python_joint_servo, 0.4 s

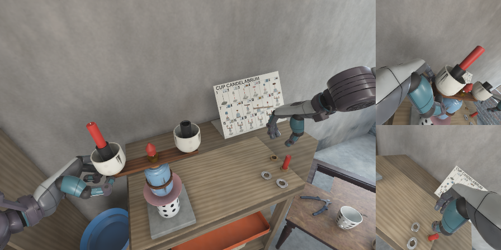R joints 121 79 -119 128 49 -60 70, 581 -367 223, 0 0 -100, 99 -13 0, 33, tips 22 32 153, 34 85 154, 9 85 154. L joints 48 29 -10 86 93 -73 21, 752 164 290, -28 -89 -37, -95 30 0, 19, tips 24 -30 133, 25 -84 135, 9 -55 78. Torso joints 534. Camera 374 142 652, 69 -41 -59, -57 -82 -10
right.servo_j([2.104, 1.379, -2.076, 2.238, 0.852, -1.052, 1.213])
right.gripper.move(0.033)
right.move_thumb(0.022, 0.032, 0.153)
right.move_index(0.034, 0.085, 0.154)
right.move_middle(0.009, 0.085, 0.154)
left.servo_j([0.836, 0.499, -0.166, 1.506, 1.630, -1.274, 0.360])
left.gripper.move(0.019)
left.move_thumb(0.024, -0.030, 0.133)
left.move_index(0.025, -0.084, 0.135)
left.move_middle(0.009, -0.055, 0.078)
torso.move(0.534)

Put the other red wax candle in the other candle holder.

right.servo_j([2.002, 1.500, -2.107, 2.180, 0.762, -0.900, 1.130])
right.gripper.move(0.032)
right.move_middle(0.009, 0.084, 0.154)
left.servo_j([0.836, 0.499, -0.166, 1.504, 1.631, -1.274, 0.359])
left.gripper.move(0.005)
left.move_thumb(0.025, -0.039, 0.130)
left.move_index(0.028, -0.073, 0.131)
